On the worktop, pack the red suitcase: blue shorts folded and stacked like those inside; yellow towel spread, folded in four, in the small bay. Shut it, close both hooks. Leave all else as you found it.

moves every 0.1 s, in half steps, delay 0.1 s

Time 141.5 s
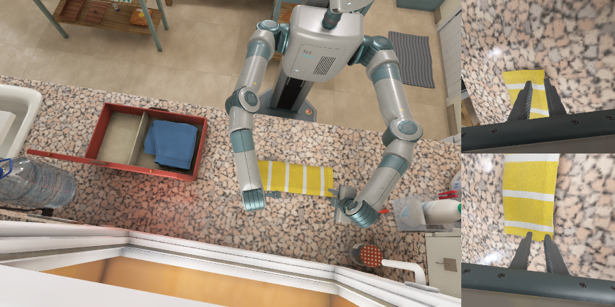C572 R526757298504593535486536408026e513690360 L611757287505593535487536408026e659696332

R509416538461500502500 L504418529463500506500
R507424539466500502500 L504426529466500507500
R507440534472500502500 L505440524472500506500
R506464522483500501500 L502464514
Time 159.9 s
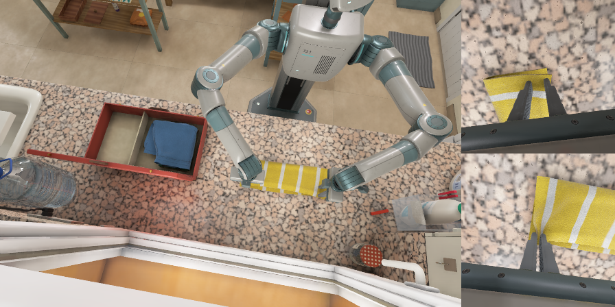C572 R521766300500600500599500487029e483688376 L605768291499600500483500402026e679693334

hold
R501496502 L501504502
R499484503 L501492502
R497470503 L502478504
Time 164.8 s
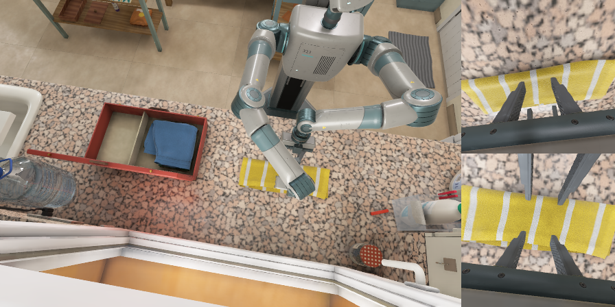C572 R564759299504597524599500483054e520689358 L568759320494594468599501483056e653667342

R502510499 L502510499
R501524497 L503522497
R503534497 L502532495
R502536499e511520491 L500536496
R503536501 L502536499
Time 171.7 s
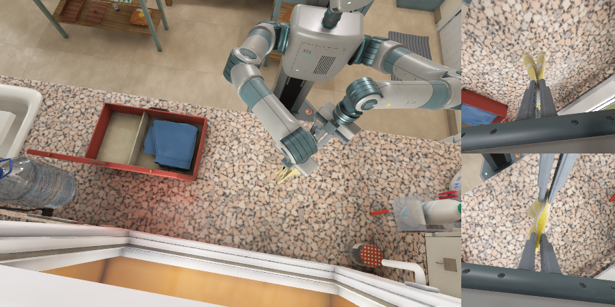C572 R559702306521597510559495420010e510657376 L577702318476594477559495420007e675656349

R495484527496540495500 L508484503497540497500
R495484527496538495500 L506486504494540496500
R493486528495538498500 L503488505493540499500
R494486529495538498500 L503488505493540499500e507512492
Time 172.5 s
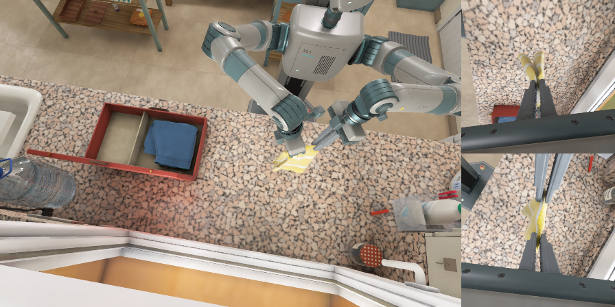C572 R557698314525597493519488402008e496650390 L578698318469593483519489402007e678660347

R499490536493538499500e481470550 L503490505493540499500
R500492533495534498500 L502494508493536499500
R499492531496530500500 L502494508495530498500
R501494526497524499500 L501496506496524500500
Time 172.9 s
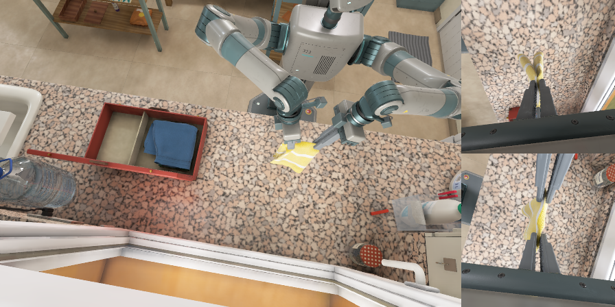C572 R556697321523596483494484401008e491643401 L578696319465593487494484401007e679663345

R500496520497518499500 L502498504497518499500
R500498513
R501498506500506500500 L501498502499506498500
R500498504
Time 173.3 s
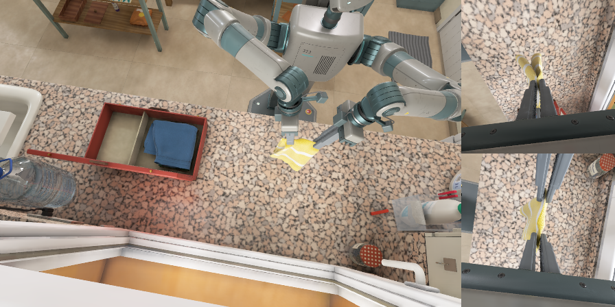C572 R556696323521596480485483403008e490642404 L578696320465593489484483403007e679664345

hold
L503498503
hold
hold
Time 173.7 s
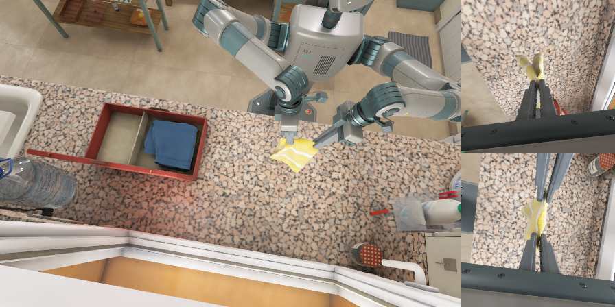C572 R556696324521596480484483403008e490642405 L578696320465593489483483403007e679664345

hold
R501498502
hold
R501486502 L502486504
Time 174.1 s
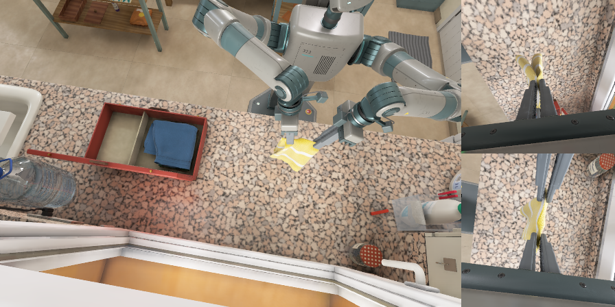C572 R556696324521596480484483403008e490642405 L578696320465593489483483403007e679664345

R501470502 L502470504
R502454504 L502454504
R500448504 L502450504
R500460504 L503460503e489480509
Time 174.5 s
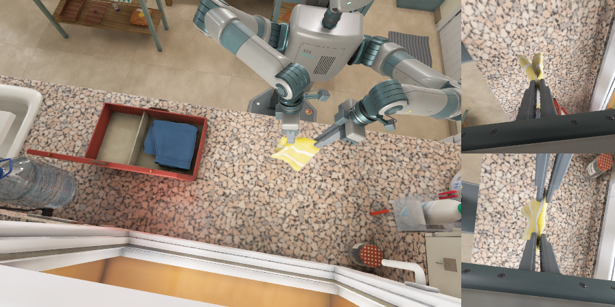C572 R556692323521596480484483403008e491641405 L578692320465593489484483403007e678662345

R499476503 L501476502
hold
hold
hold
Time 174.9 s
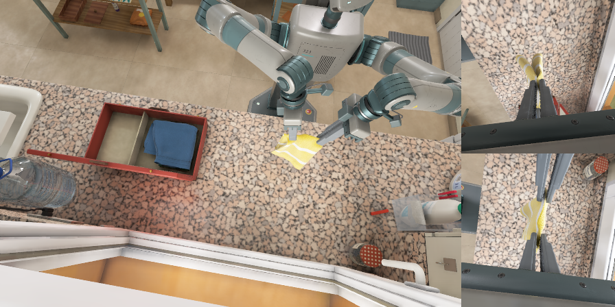C572 R556687324521596480484483403008e493639405 L578687320465593489483483403007e676659347

hold
hold
B500499500
B500495500
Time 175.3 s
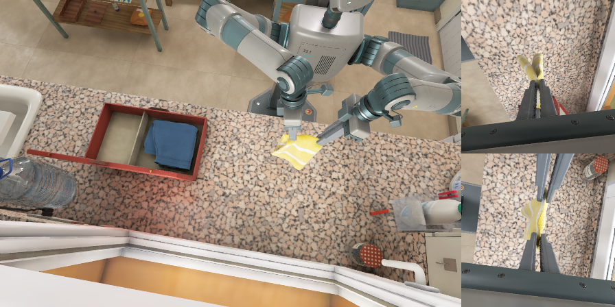C572 R556687324521596480484483403008e493639405 L578687320465593489483483403007e676659347

B500488500
B500481500
B500475500
B500469500
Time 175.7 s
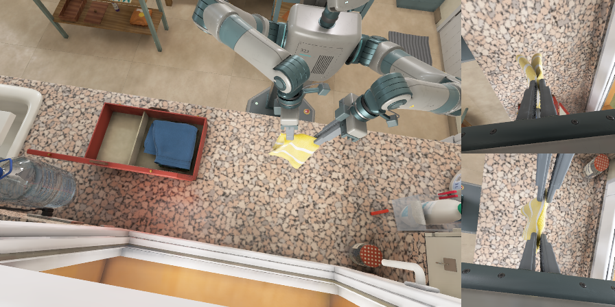C572 R551687325521596480484483403008e485639406 L573687320465593489484483403007e669659348

B500463501
B500457501
B500452500
B500447500
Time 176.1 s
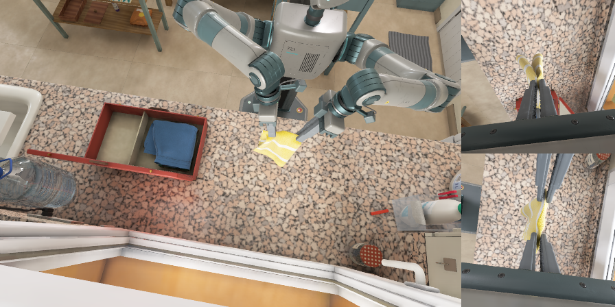C572 R534687328521596480484483403008e467639409 L556687324465593489484483403007e651659352

B500443500
B500439500
B500436501
B500433501
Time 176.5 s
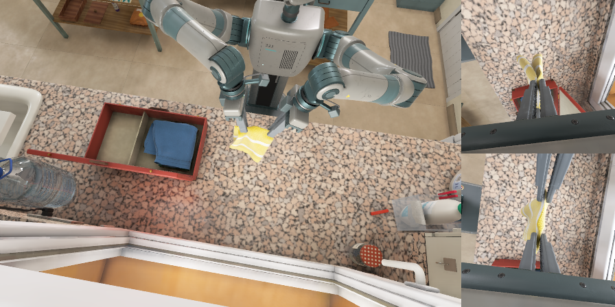C572 R509687332521596480484483403008e441639414 L531687328465593489484483403007e625659356

B500431500
R499498503 B500429500
B500428501
B500427501
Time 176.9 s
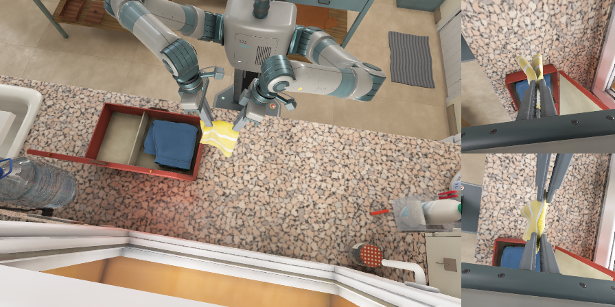C572 R479687337521596480484483403008e411639419 L501687333465593489484483403007e595659362

B500427500
B500428500
B500430501
B500432501
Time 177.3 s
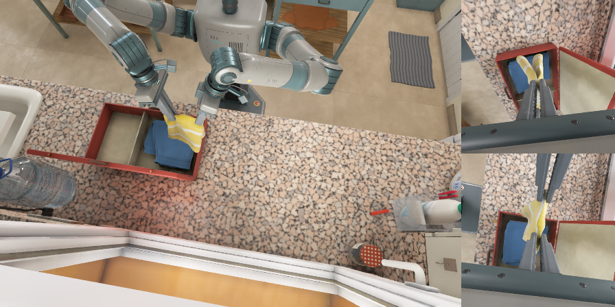C572 R451687342521596480484483403008e387639423 L473687338465593489484483403007e572659366

B500434500
B500437500
B500441500
B500445500
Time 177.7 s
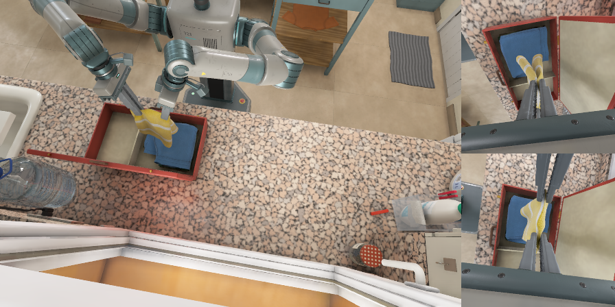C572 R423687347522596480484483403008e359639428 L445687343465593489484483403007e543659371

B500449501
B500454501
B500460500
B500466500
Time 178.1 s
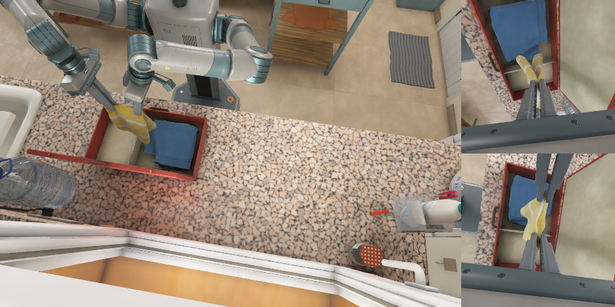C572 R399687351522596480484483403008e333639432 L420687347465593489484483403007e517659376

B500472500
B500478500
B500484500
B500491500
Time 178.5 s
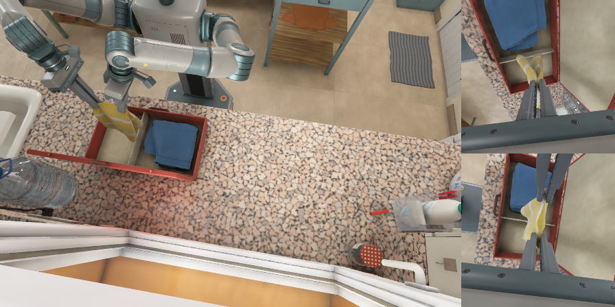C572 R387687353522596480484483403008e323639434 L409687349465593489484483403007e507659378

hold
hold
R505498502500500500500 L505498502
hold
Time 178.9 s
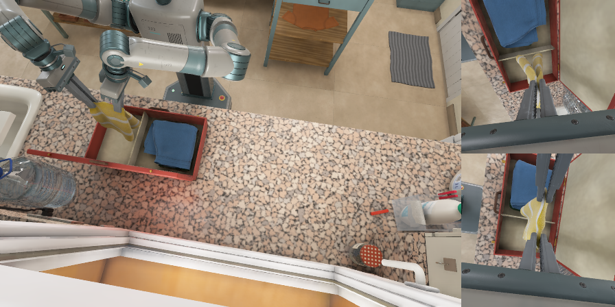C572 R387687353521596480485483403008e322639434 L408687350465593489484483403007e506659378

hold
hold
hold
hold
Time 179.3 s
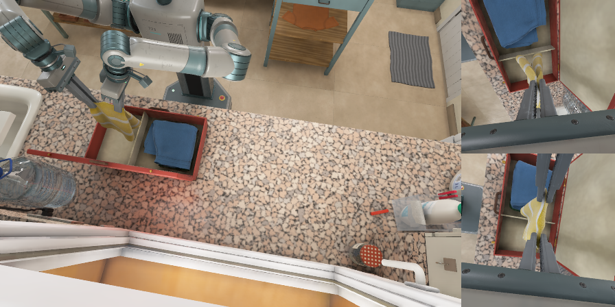C572 R386687353522596480485483403008e322640434 L408687350465593489484483403007e506659378

hold
R484498494498502501500 L484498494498500501500
R465500485495502503500 L466500485496500500500
R443504471492502502500 L444506473492502502500
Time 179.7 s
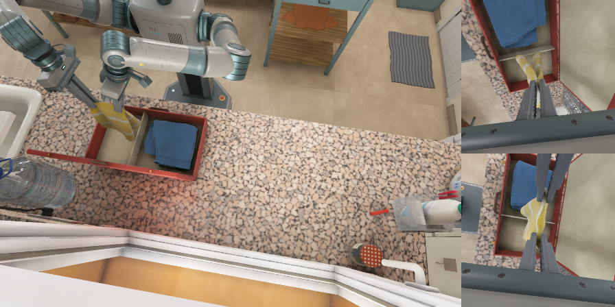C572 R385687353521596480484483403008e321640434 L407687349465593488485482403007e504659377

R430510462490502502500 L429510465489502501500
R429516456488502503500 L429516456487502501500
R436520452486502504500 L437522454487500501500
R449532451486500502500e477526493 L451534452486500502500e460518490
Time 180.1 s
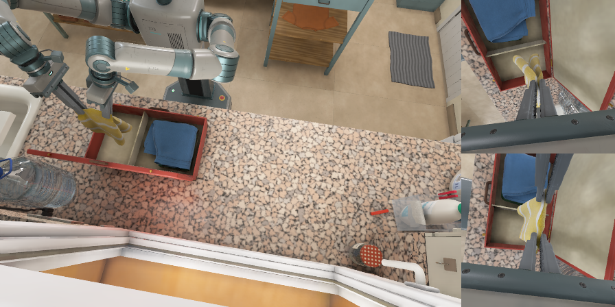C572 R373690346520594474484477404008e315644434 L395689342465592484484477404007e493661376

R460546450486500502500 L460546452485500505500e474524486
R469560452484500503500 L471560452484500503500e487532482
R479570455486502502500 L477572455486502502500e494542478
R486578460490502502500 L486578460e498546477
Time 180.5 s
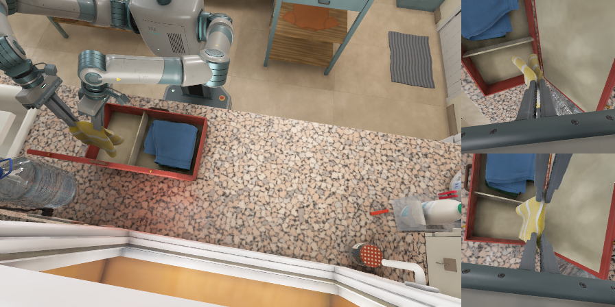C572 R366698337519592466484469406008e311649433 L388698334463590476484469406007e489665373

R491578467 L493578466495500503500e500548476
R496572473 L496572473e502544479
R500562480 L500564480
R501550488 L502550486
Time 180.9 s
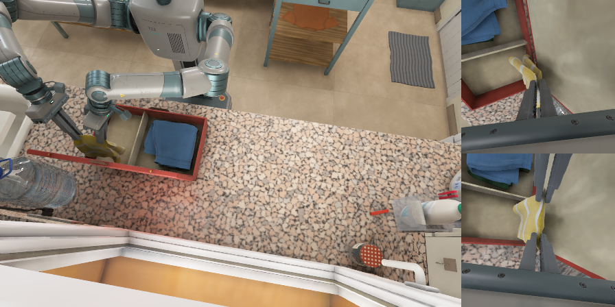C572 R364712331518591464484466407008e309654429 L385712327462589474484466407007e490672370

R501536493 L503536492
R501520497 L503520497
R502508499
hold
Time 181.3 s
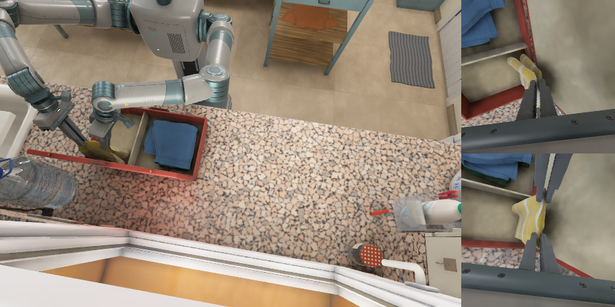C572 R364718329518591464484466407008e309656428 L385718326462589474484466407007e491675369

hold
hold
hold
hold
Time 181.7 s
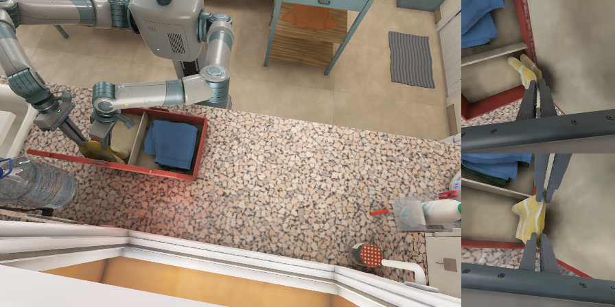C572 R364719329518591463484466407008e309657428 L385718326462589474484466407007e491675369

hold
hold
R503496503498498501500
hold
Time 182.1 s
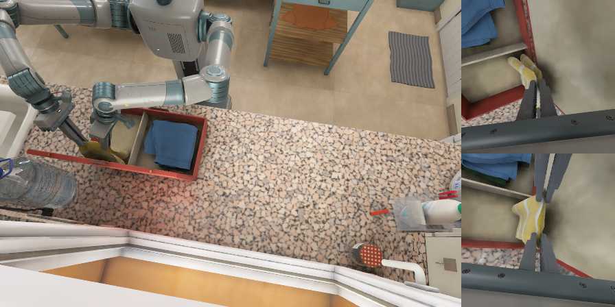C572 R364719329518591463484466407008e309657428 L385718326462589474484466407007e491675369

hold
hold
R501498502
hold
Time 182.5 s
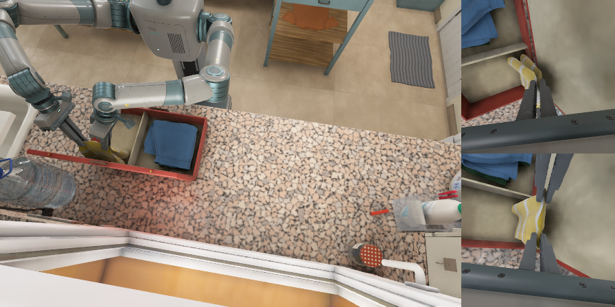C572 R364718329518591463485466407008e309657428 L385718326462589474484466407007e491675369

hold
hold
hold
hold
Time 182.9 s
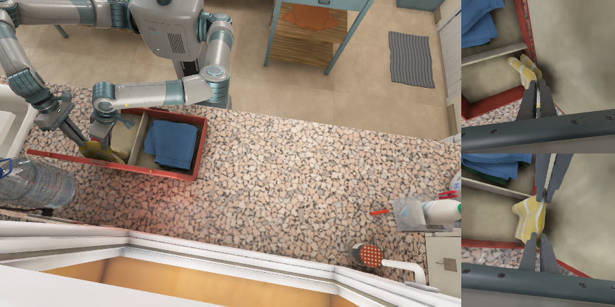C572 R364719329518591463485466407008e309657428 L385718326462589474484466407007e491675369

hold
R500500491 L500500491
R499504483 L501506482
R501516493 L501518493
R505526511 L505528511
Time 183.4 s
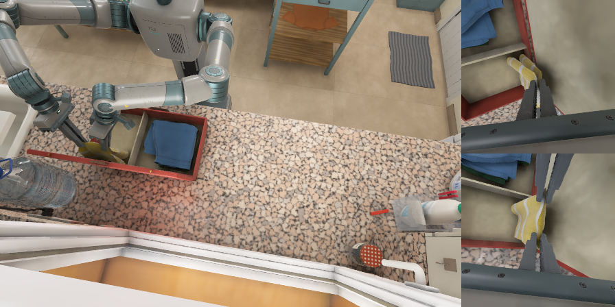C572 R364719327518591463485466407008e309658426 L385719324462589474485466407007e490677368

R508526536 L509526533
R510520550 L510520550
R511518557500502500500e482494524 L512516559500500500500e520498500
R511520557504500498500e485494520 L512518559502500499500e518498501
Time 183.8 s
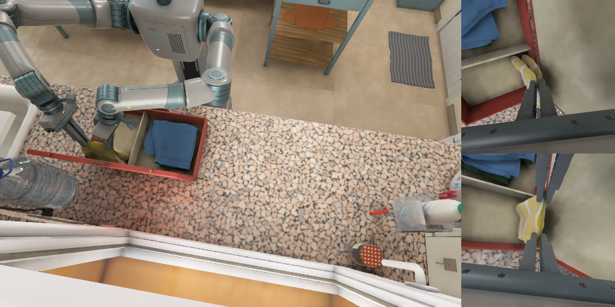C572 R364723331518591463485465407008e307658429 L386724328462589473485466407007e493678368

R512522554506500499500e488498517 L512522554505500497500e515502500
R509526553506500499500e486504513 L511526552506500499500e512508497
R509530553506500499500e487506510 L510530550508500498500e510512498
R510530550508500498500 L510532550508500498500e509514496
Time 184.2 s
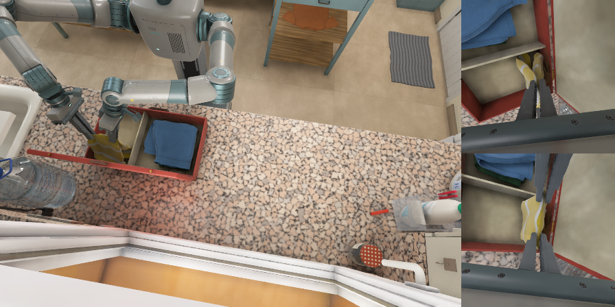C572 R366728341519592465484468407008e304657433 L387728337463589475485468407007e496677368

R510532550510500498500 L510534550510500498500e506516495
R509536549510500498500 L509536549510502498500e508518494
R508538547511500499500 L511538548511502499500e508518494
R510540546511500499500 L511540548511500499500
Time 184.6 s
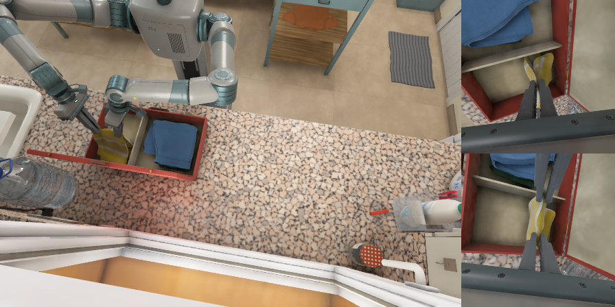C572 R367735350520593471484473405008e301658436 L389734347464591481484473405007e498680367

R510540546511500499500 L510540546511500499500
R510540546511500499500 L510540546512500497500
R508540547513500499500 L508540545512500497500
R508540545514500498500 L508542545514500498500
